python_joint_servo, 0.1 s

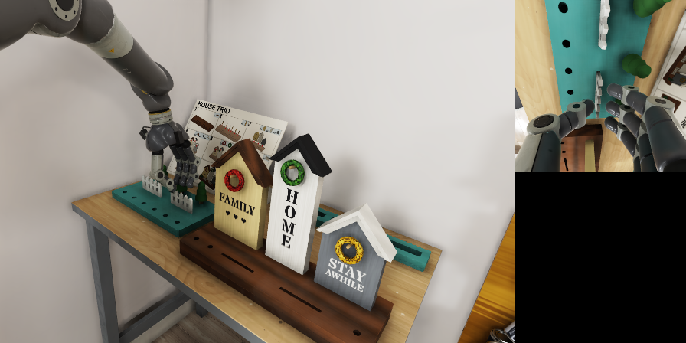R joints -42 63 3 56 -37 71 17, 631 466 102, 17 -13 -98, 95 27 13, 17, tips 0 -21 176, 30 19 178, 0 19 178, -30 19 178. Torso joints 801. Base. Camera 272 -315 492, 59 71 -38, 79 -61 8
arm.servo_j([-0.741, 1.099, 0.048, 0.976, -0.638, 1.240, 0.300])
arm.gripper.move(0.017)
arm.move_thumb(0.000, -0.021, 0.176)
arm.move_index(0.030, 0.019, 0.178)
arm.move_middle(0.000, 0.019, 0.178)
arm.move_ring(-0.030, 0.019, 0.178)
torso.move(0.801)
base.move(0.000, 0.000, 0.000)

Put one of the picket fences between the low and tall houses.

arm.servo_j([-0.739, 1.104, 0.049, 0.978, -0.636, 1.230, 0.304])
